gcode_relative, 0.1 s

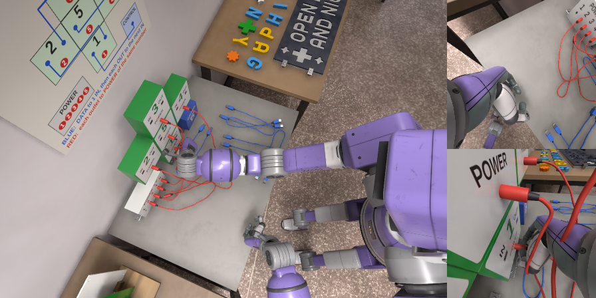R 644 -377 62, 53 -15 -84, -51 -84 -18, 0, tips 15 35 106, 19 56 109, 6 45 63, -10 43 56. L 369 -70 91, -14 -80 -58, -56 -41 72, 12, tips 17 -28 107, 17 -66 108, 6 -44 74, -10 -40 66. Base. Camera 479 26 1094, -2 -36 -93, -100 8 -1

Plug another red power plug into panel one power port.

T1 G91 G1 X-0.3 Y0.1 Z0.0 A0.1 B0.2 C0.8 S0.0
T2 G91 G1 X0.0 Y0.0 Z0.0 A0.0 B0.0 C0.0 S12.2
M100 (base) 0.4 -0.2 0.0
